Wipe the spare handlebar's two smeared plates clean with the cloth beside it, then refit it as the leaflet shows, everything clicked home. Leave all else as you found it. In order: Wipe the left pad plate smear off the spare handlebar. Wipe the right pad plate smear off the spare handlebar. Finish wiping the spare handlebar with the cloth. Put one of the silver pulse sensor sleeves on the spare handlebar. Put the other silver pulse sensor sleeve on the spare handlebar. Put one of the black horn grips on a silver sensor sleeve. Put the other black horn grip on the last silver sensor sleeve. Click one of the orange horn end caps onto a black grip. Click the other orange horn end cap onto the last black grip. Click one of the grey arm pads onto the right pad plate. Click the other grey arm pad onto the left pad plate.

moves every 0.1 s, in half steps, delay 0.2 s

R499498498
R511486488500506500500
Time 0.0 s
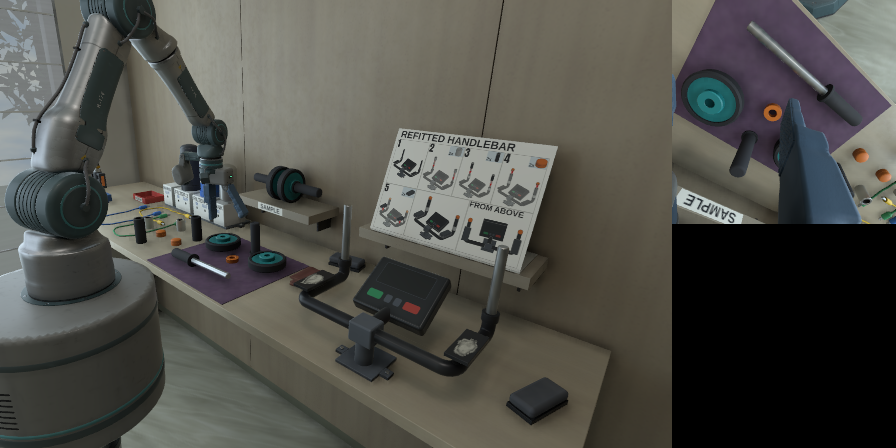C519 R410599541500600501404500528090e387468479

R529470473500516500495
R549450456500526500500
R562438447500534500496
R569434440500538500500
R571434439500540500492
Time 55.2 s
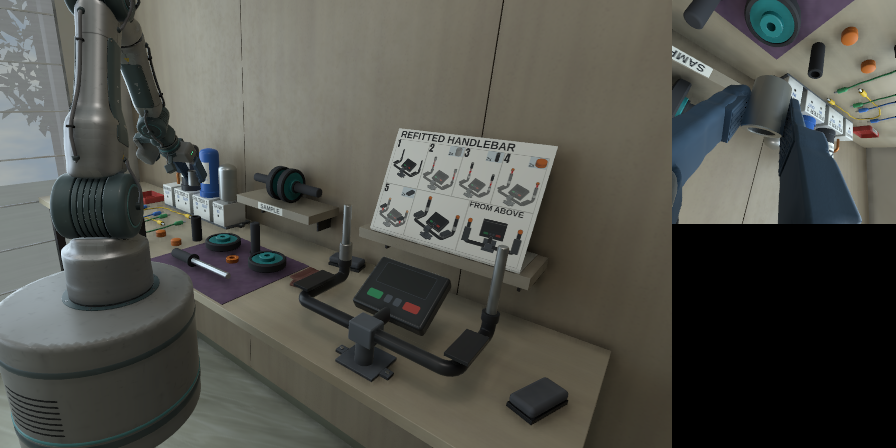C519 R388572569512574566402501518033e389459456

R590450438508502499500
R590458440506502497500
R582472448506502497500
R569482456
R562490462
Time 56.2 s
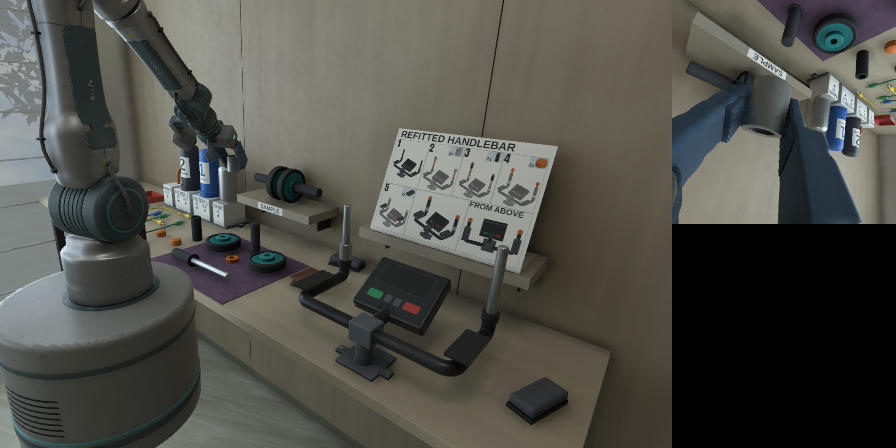C519 R428557542514569571402500519033e389456427

R607504443501506496500
R607502444503506495500
R606498444503506495500
R607496444503506495500
R606496443503506495500
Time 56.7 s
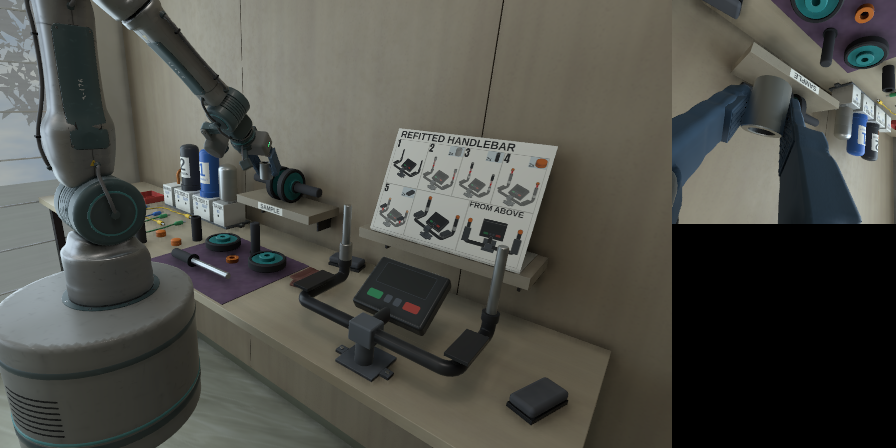C519 R457558526518566573403502523033e391456431

R606496443503508495500
R606496443502508498500
R604496443501508498500
R603498442501508498500
R602498440501508496500
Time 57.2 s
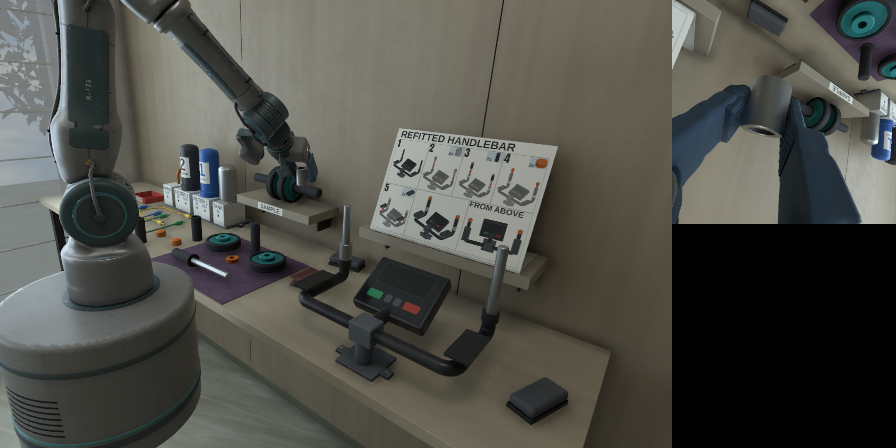C519 R481558514522565573404503527033e403457436

R602498439501508498500
R599498437499508498500
R598498437500508500500
R596500436498506501500
R597500434498506501500
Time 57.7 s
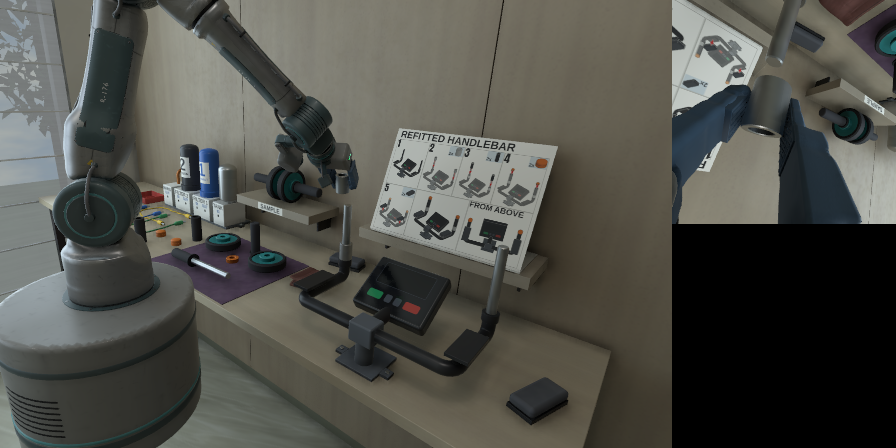C519 R509558497528564572406504533033e419460436

R596502433498508501500
R595502432498508501500
R593502433499506503500
R594502433497506503500
R594504433496508501500
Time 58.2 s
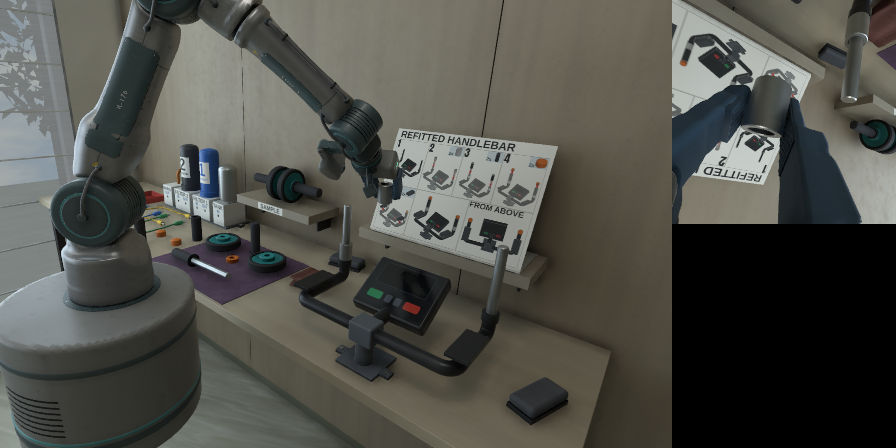C519 R534559481529565570407502537033e436466432

R594504433496508502500
R593504432496506502500
R592504431496506502500
R592506432496508502500
R592504433496508502500
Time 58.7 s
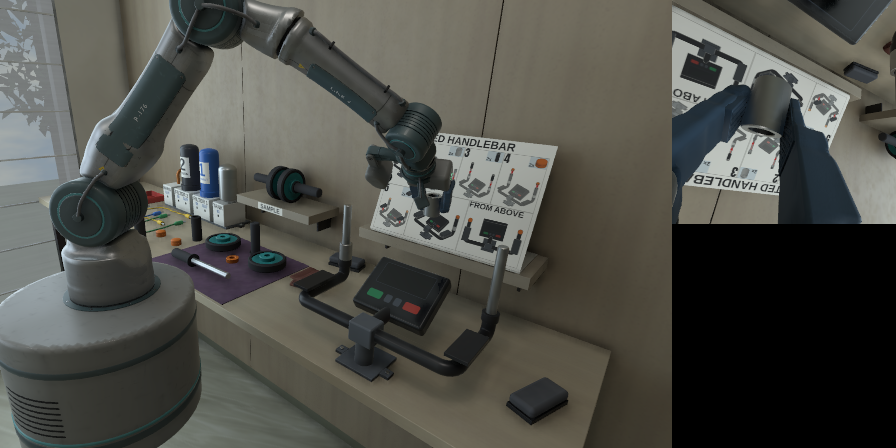C519 R559560464531569566409500542033e454477427

R592504433496508502500
R588506435496508500500
R574504443496508500500
R556502456
R532498475
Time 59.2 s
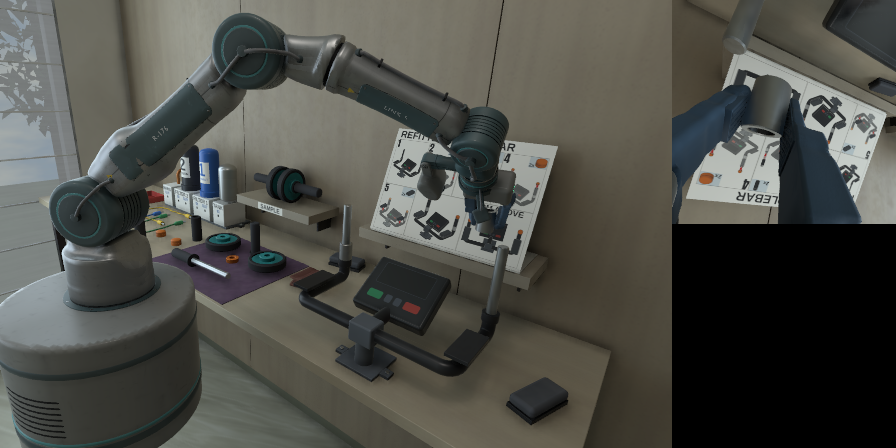C519 R581562449533571562412500547033e470494420

hold
hold
R495494498500502500500
R496496497
hold
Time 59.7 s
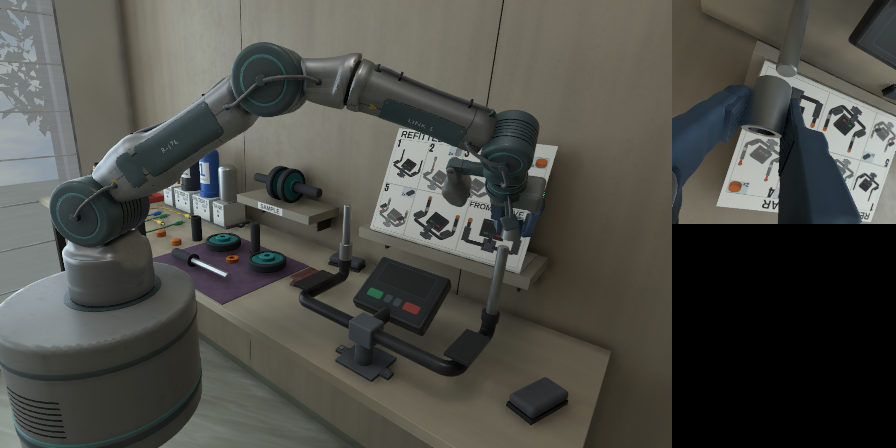C519 R587562445534572561412500548033e473498419

hold
hold
R494496501
R492496502
hold
hold
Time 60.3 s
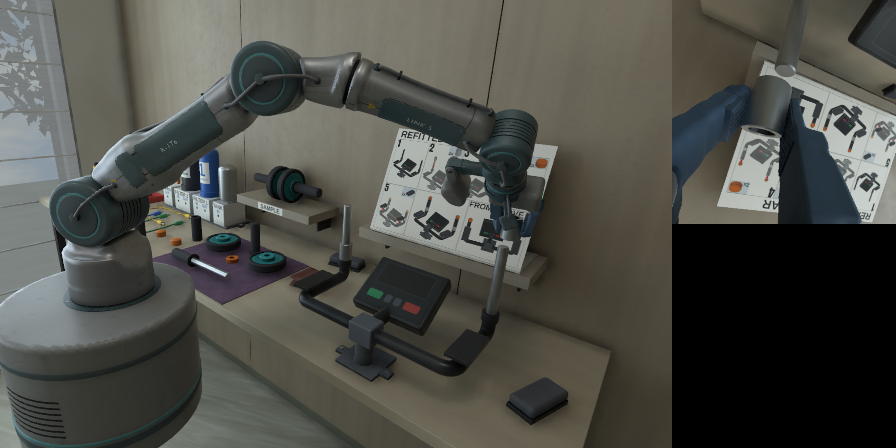C519 R586562445534572561413500549033e473498419

hold
R493510500499500498500
R491520501
R489524501
R493520499
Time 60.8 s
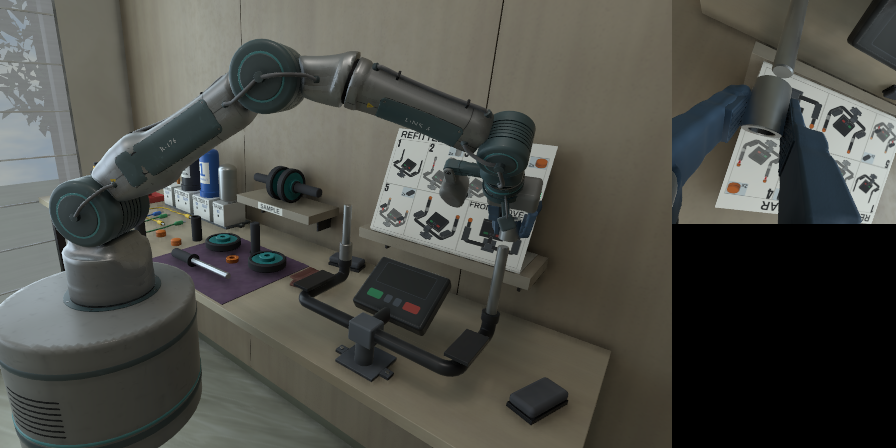C519 R586565446534572560413501549033e472497419

R495516498
R497512499
R497508499
hold
hold
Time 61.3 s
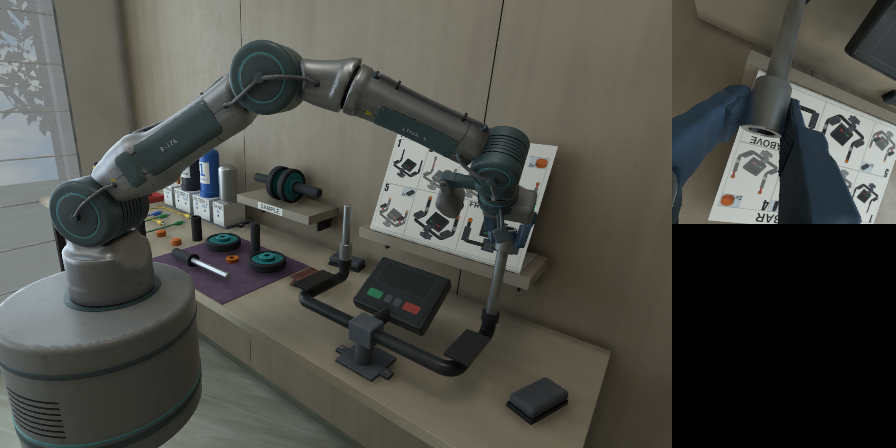C519 R585569446534572560413500549033e473498419

hold
R496524497
R496554497
R499582498
R499588498
R499590498
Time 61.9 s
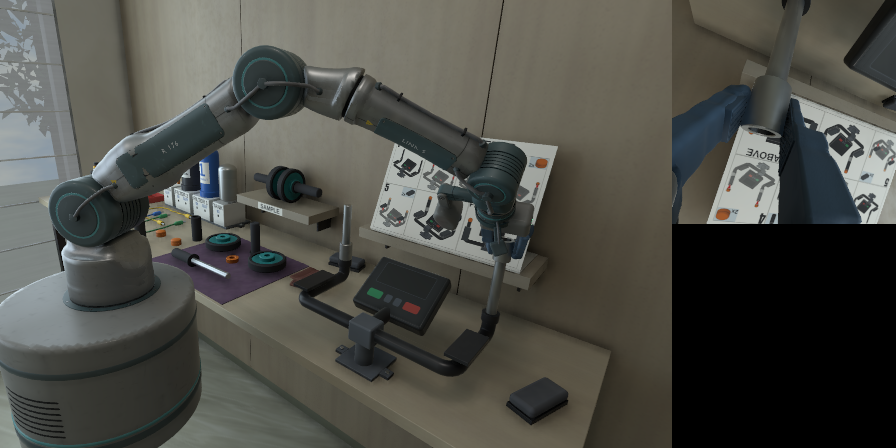C519 R585579446534572561413500549033e475501419

R498590497499500498500
R498582497
R497570499
R497552499
R497534499
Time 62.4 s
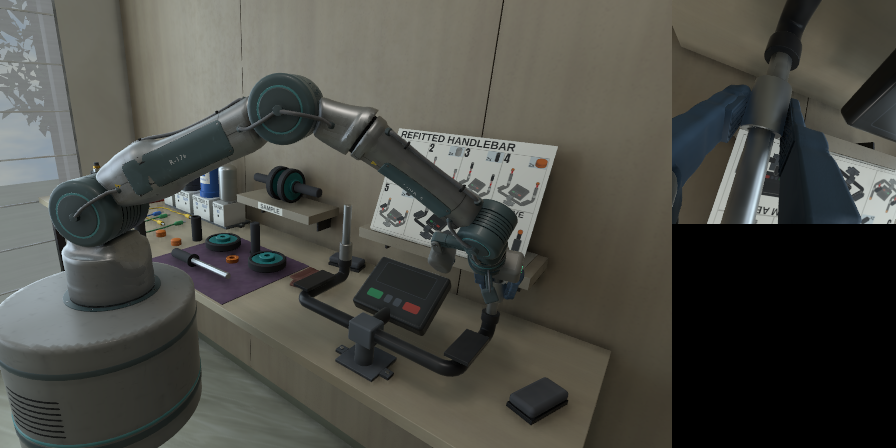C519 R586601446534572560413501549033e481510418

R498514497
R498502497
hold
hold
R497498499
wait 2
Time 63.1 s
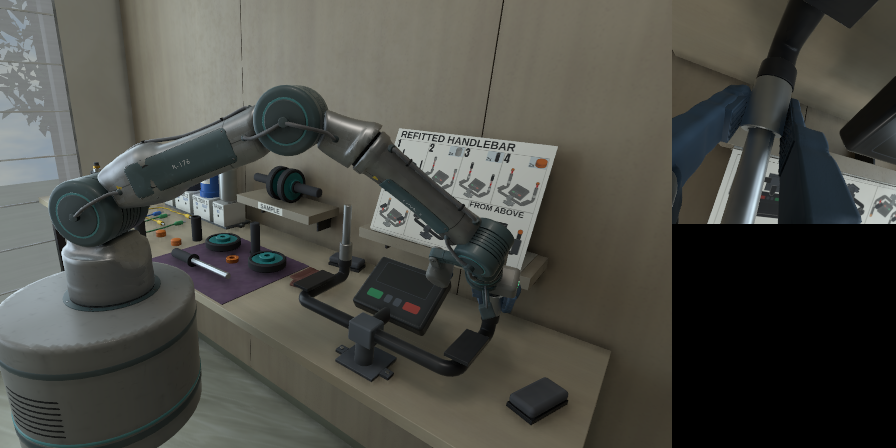C519 R586605446535572560413501549033e482513418

hold
R497496499
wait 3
R497496499500500500510
R497496499500500500509
hold
hold
R496496497500500500509
R493496499
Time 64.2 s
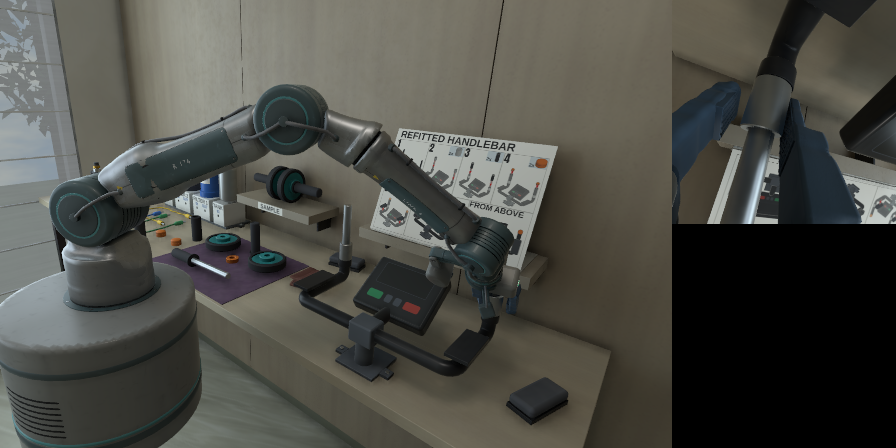C519 R586605446535572560413501549042e482512418

R489492497
R479474479
R468458458500498500500
R446456441495492503500
R425472439492486507500
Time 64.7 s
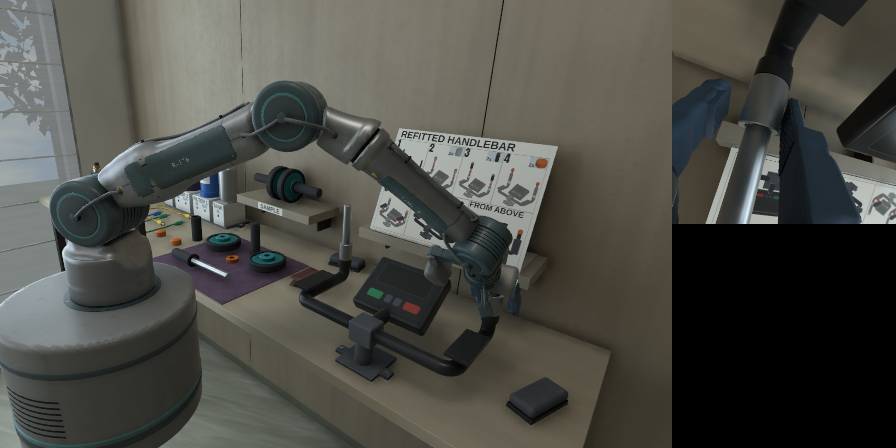C519 R582601442535572560413501549052e479508416

R405494444488480511500
R390510459485476514500
R380516483485476516500
R378512509485478515500
R377510527484480513500
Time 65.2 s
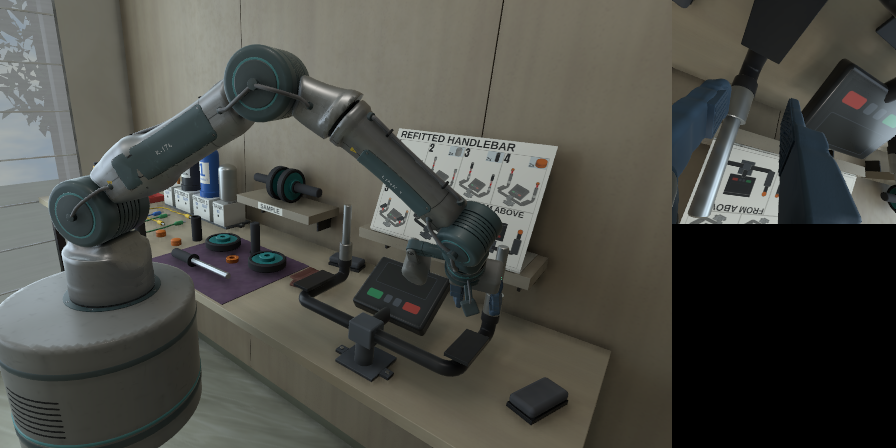C519 R559600430519580557406498534052e470496412

R380508538483482513500
R382506544485482511500
R385506546485484511500
R388504551484484511500
R388504552484486508500
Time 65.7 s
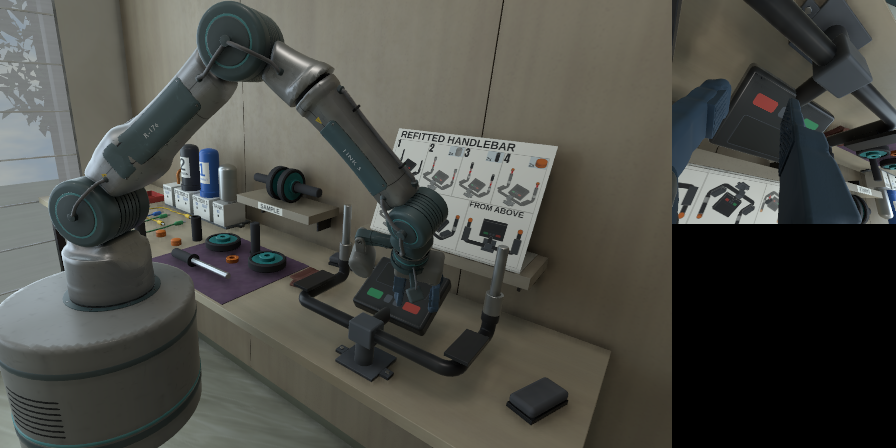C519 R533602438505587548403493522052e459482420

R390502554481486507500
R389502553480486504500
R393500556480488502500
R396500558479490497500
R403496567479494493500
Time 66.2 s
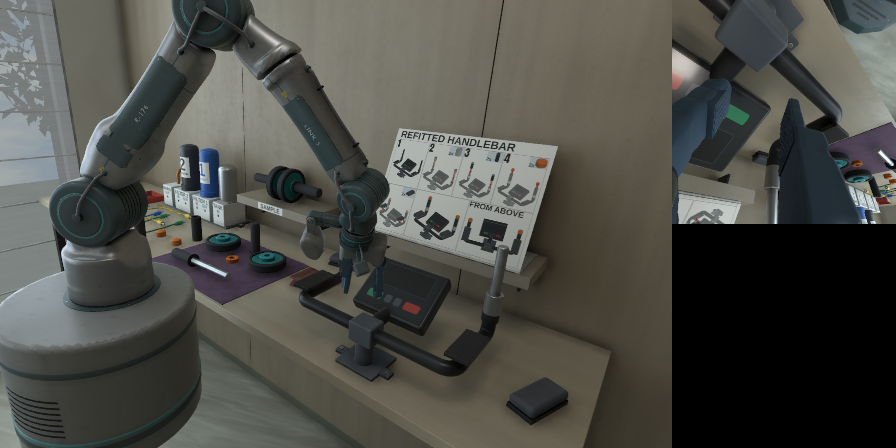C519 R505604451496594534401491512052e445471431

R413494576480496486500
R428490589484498480500
R442486599489500475500
R456478607499502472500
R465474609508502473500
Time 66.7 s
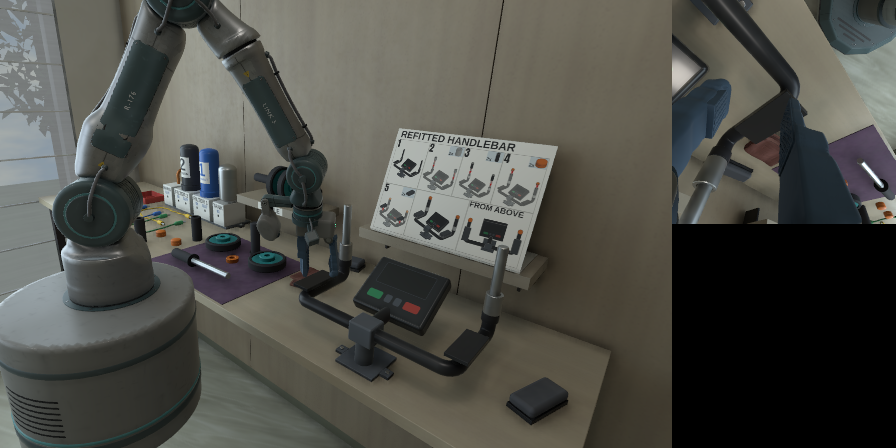C519 R483603473509598516401507509052e426463444

R467472611512500477500
R466472613517500481500
R461472615519500485500
R456474613521498487500
R451478607522496491500
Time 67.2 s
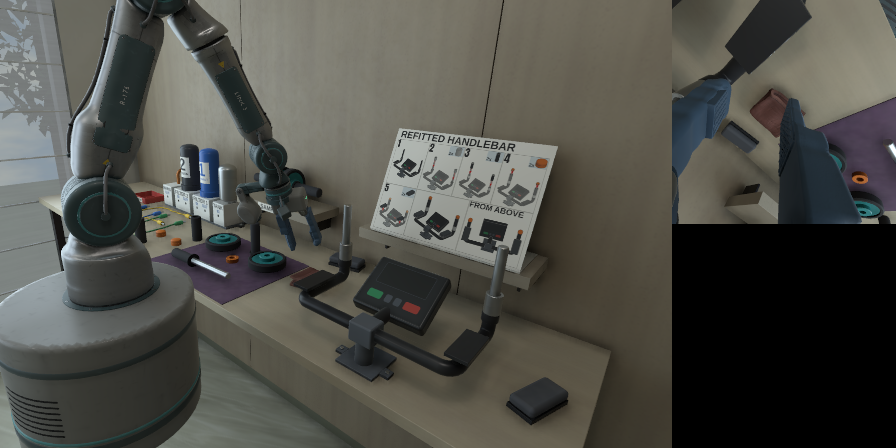C519 R474597501528592526404526512052e415460450

R448482602520496493500
R439484604520496496500
R431484607520494498500
R422486604520494500500
R419490601520492502500
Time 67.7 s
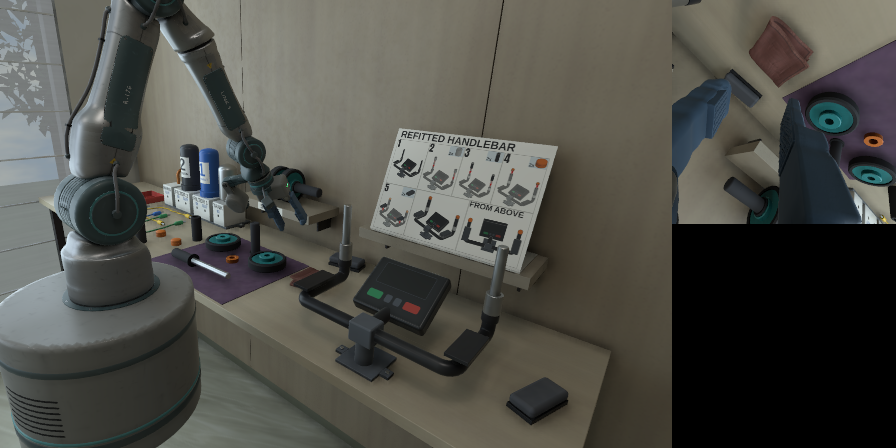C519 R463594524532586540405530513052e410461457

R414498596518492504500
R413502593516490506500
R410506588516490509500
R408508583516490509500
R405514578513490509500
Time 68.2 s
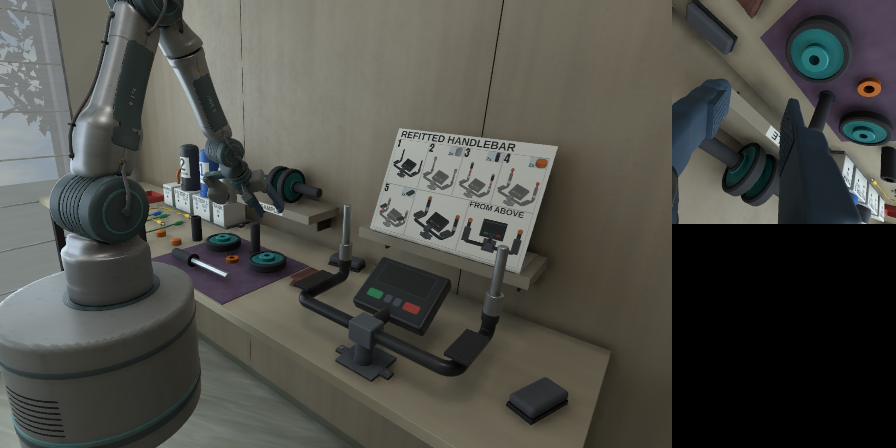C519 R440594550526579556404525510052e405464468

R405518576511490509500
R402522573509490511500
R402524570509490511500
R402526566507490511500
R402528564507490511500
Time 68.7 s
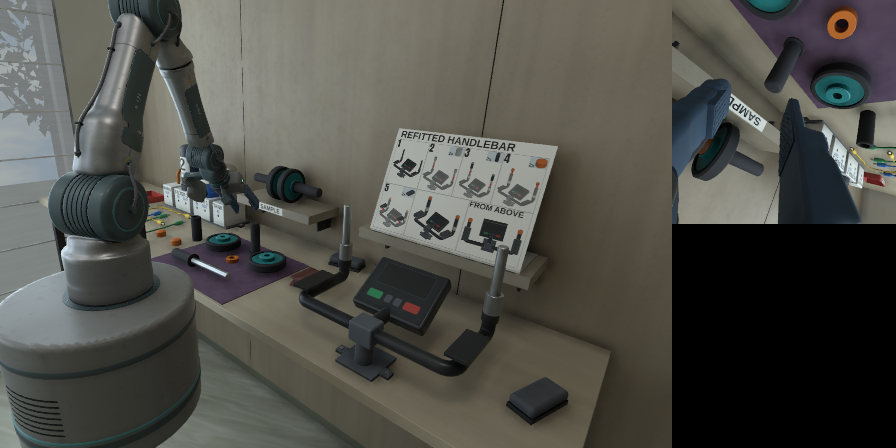C519 R416599570515575564401516504052e399469481

R402528563507490511500
R402530561505490511500
R402530561503492510500
R402532558503492510500
R402532557503490510500
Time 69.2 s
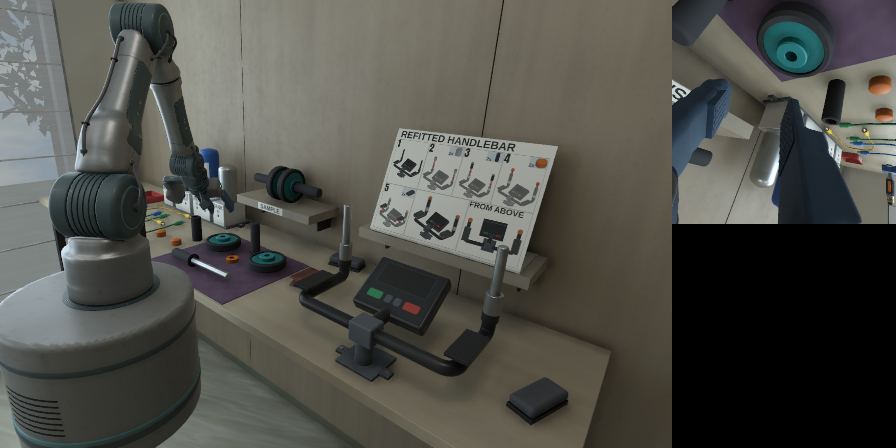C519 R393606584504573568400509497052e389478494

R405532553501490510500
R421526544501492508500
R442520534501496506500
R470512519
R491504507500498502500
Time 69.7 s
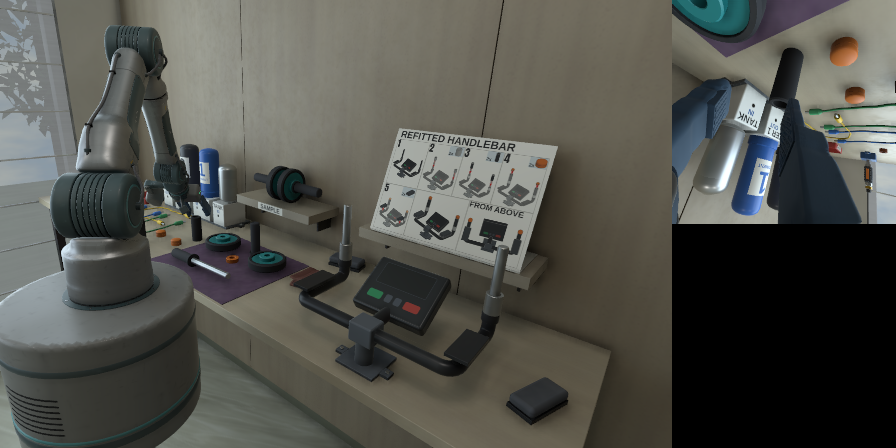C519 R368614598494572569400501490052e380487504

R502498500
hold
hold
hold
hold
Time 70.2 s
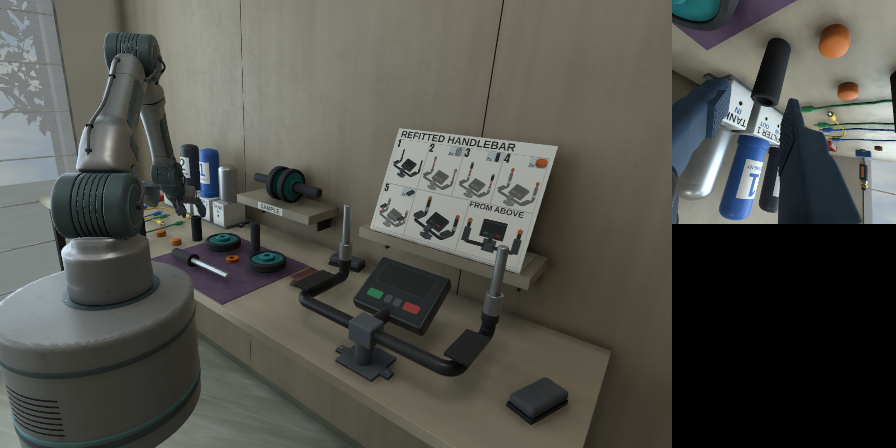C519 R367615599493572569401500489052e379489505

R506498497
hold
hold
hold
R498518516
R496538536
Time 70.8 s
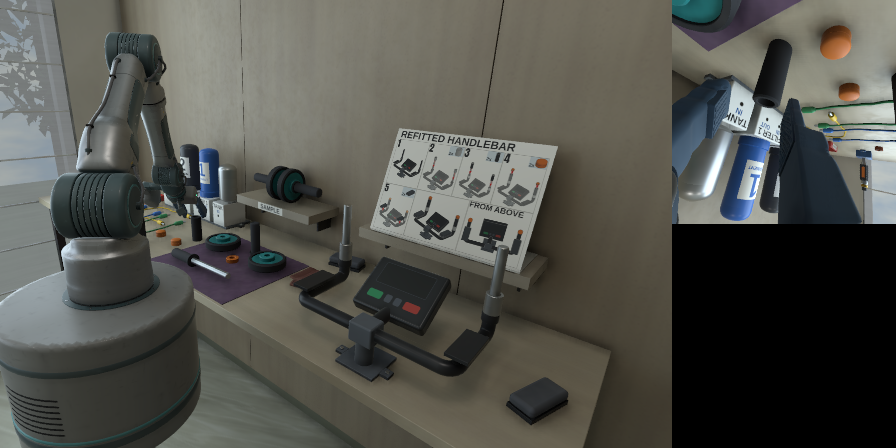C519 R367615599493572569401500490052e380489505

R495552548
R495548546
R496536536
R500524524502500500491
R503510512
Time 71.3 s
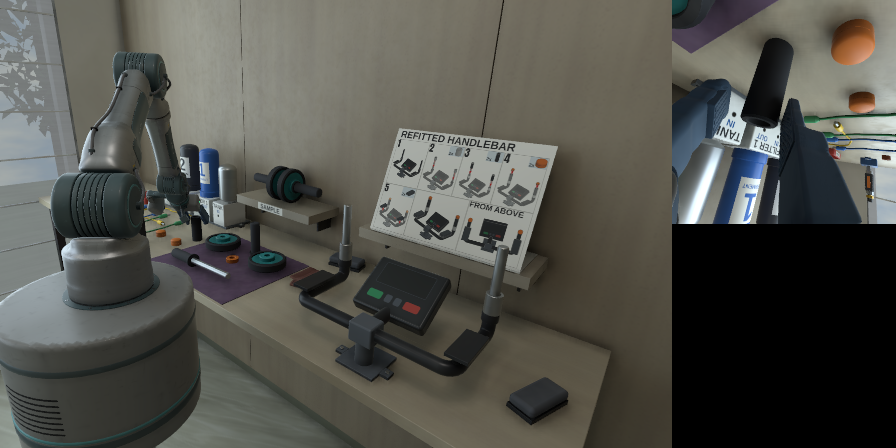C519 R366626611493572569401500490052e379501514

R508502503
hold
R504496496
hold
R502496498500500500490
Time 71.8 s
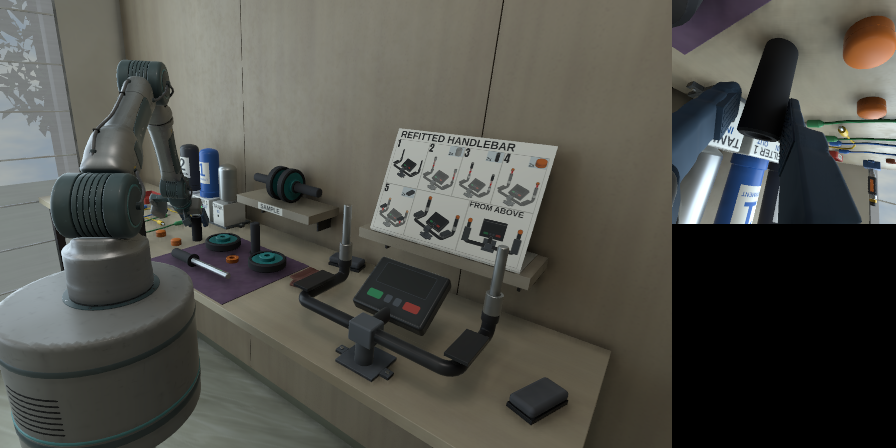C519 R367628612493572569401500489043e379503516

hold
hold
hold
hold
hold
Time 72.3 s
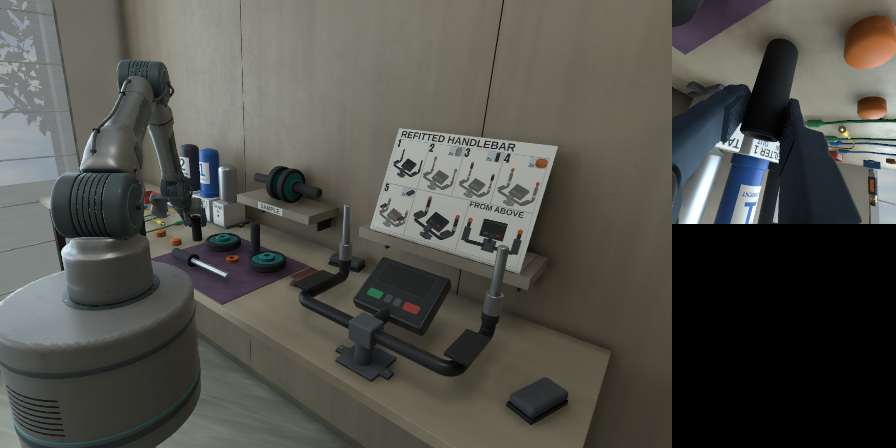C519 R367628612493572569401500489034e379503516

R500472478
R502444456
R508416437500502504500
R521410430499502508500
R538410431495506510500
R555418432493508512500
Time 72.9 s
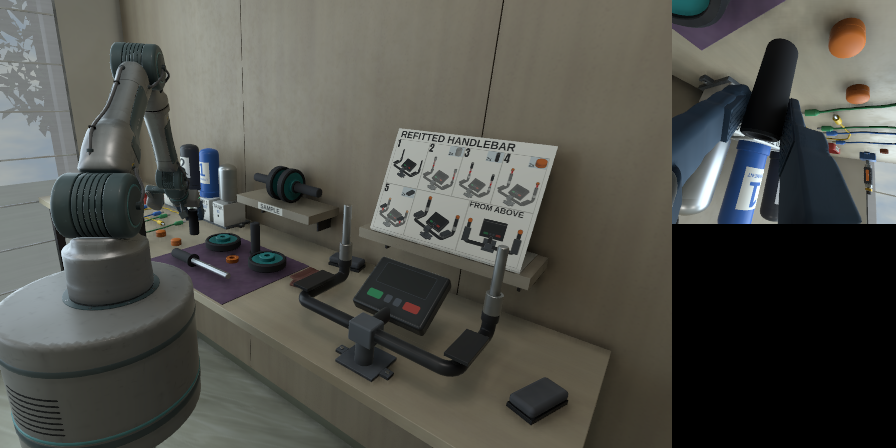C519 R369612599491572569401497490034e381489505

R569432429492510510500
R580448424490510508500
R586462422490512504500
R590470419490512503500
R594476418492514503500
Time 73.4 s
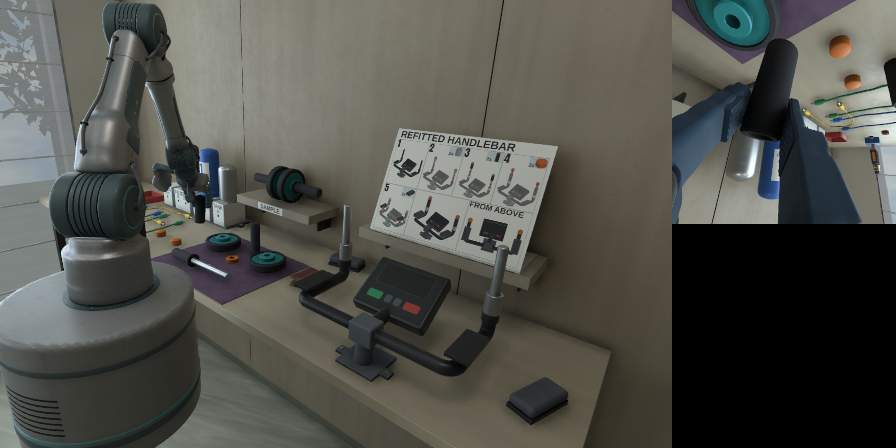C519 R387598581492576565401489500034e391473487

R596478420492514501500
R597482421494514499500
R597482422494514499500
R600482424496514499500
R602482425497514496500
